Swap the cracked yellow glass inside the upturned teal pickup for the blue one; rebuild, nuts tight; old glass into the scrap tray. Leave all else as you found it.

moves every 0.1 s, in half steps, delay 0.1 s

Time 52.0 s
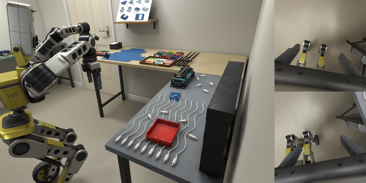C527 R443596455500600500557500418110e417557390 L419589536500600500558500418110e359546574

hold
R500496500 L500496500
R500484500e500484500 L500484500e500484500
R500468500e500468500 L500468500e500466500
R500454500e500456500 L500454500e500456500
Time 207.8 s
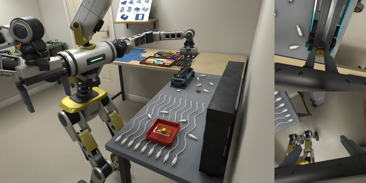C527 R431571369500600500437500423110e361532377 L588612550500600500428500569023e520561574

L500500500500620500500
L500500500500620500500
L500500500500620500500
L500500500500620500500
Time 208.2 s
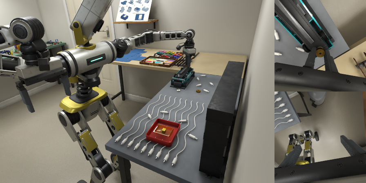C527 R431571369500600500437500423110e361532377 L588612550500600500509500600023e520561574

L500500500500620500500
L500500500500620500500
L500500500500620500500
L500500500500620500500
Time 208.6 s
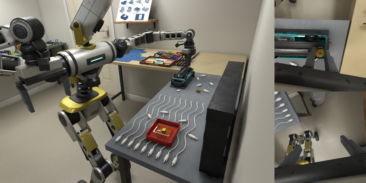C527 R431571369500600500437500423110e361532377 L588612551500600500583500556023e520561574

L500500498500620500500
L500500498500618500500e502504502
L500500498500620500500
L500500500500620500500
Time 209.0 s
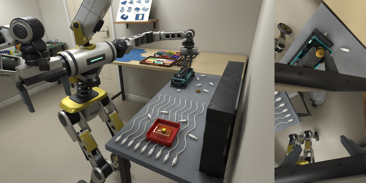C527 R431571369500600500437500423110e361532377 L588612550500600500596500471023e520561574

L500500500500620500500
L500500500500620500500
L500500500500620500500
L498500500500620500500
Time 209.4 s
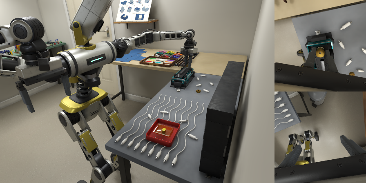C527 R431571369500600500436500423110e361532377 L588612550500600500537500407023e520561574

L498500500500604500510
L500500500500520500500
L500500500500432500500
L500500500500388502500
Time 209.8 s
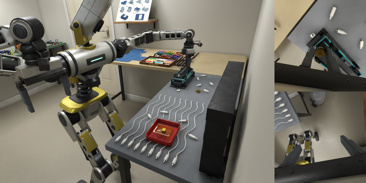C527 R431571369500600500436500423110e361532377 L588612550500600500520500402033e520561574

L500500500500380500500
L500500500500380500500
L500498500500380500500
Re500500498 L500500500500380500500e502508500
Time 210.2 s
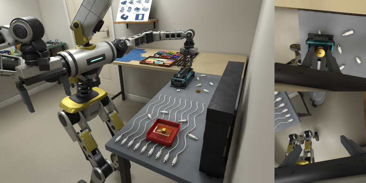C527 R431571369500600500436500423110e361532377 L588612550500600500589500454033e520561574

L500502500500380500500
L502500498500376500500
L500502500500378500500
L500500500500382500500
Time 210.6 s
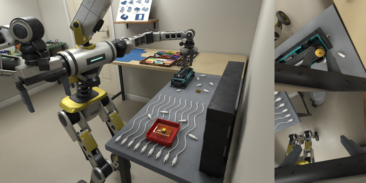C527 R431571369500600500436500423110e361532377 L588612550500600500592500540033e520562574

L500498502500382500500
L500500500500380500500
L500500500500380500500
L500500500500380500500
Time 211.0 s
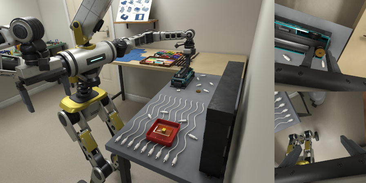C527 R431571369500600500437500423110e361532377 L588612550500600500527500596033e520561574

L500500500500380500500
L500500500500380500500
L500500500500380500500
L500500500500380500500
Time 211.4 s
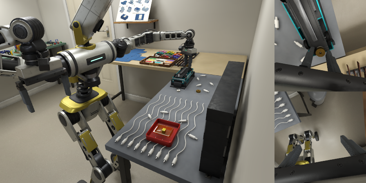C527 R431571369500600500437500423110e361532377 L588612550500600500441500581033e520561574

L500500500500380500500
L500500500500380500500
L500500500500382500500
L500500500500382500500
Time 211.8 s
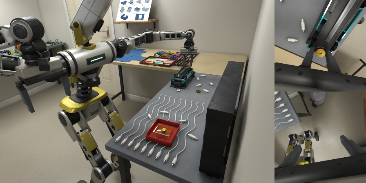C527 R431571369500600500436500423110e361532377 L588612550500600500400500506033e520561574

L500500500500380500500
L500500500500380500500
L500500500500388500500
L500500500500430500500
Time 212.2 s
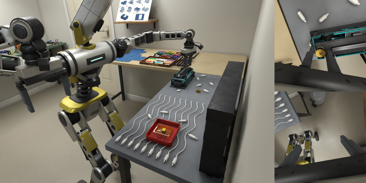C527 R431571369500600500436500423110e361532377 L588612550500600500431500427033e520561574

L500500500500474500500
hold
hold
L500500500500550500486
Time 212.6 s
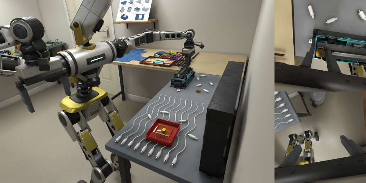C527 R431571369500600500436500423110e361532377 L588612550500600500440500420033e520561574

L500500500500600500500
L500500500500618500500
L500500500500620500500
L500500500500620500500
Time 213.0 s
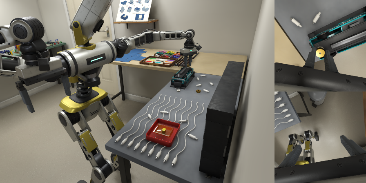C527 R431571369500600500436500423110e361532377 L588612550500600500401500487023e520560574

L500500500500620500500
L500500500500620500500
L500500500500620500500
L500500500500620500500
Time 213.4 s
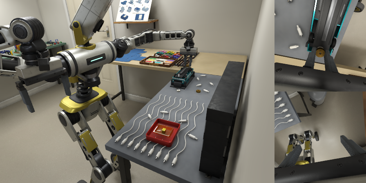C527 R431571369500600500437500423110e361532377 L588612550500600500428500569023e520560574

L500500500500620500500
L500500500500620500500
L500500500500620500500
L500500500500618500500
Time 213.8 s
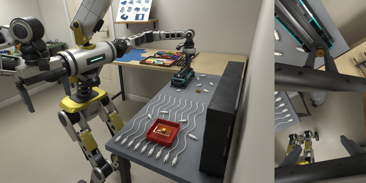C527 R431571369500600500436500423110e361532377 L588612550500600500509500600023e520560574

L500500500500618500500
L500500500500620500500
L500500498500622500500
L500500498500620500500
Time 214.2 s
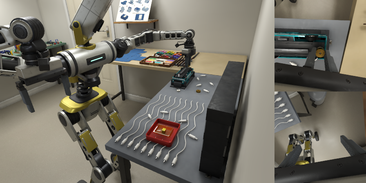C527 R431571369500600500437500423110e361532377 L588612551500600500583500556023e520560574

L500500498500620500500
L500500500500620500500
L500500500500620500500
L500500500500620500500
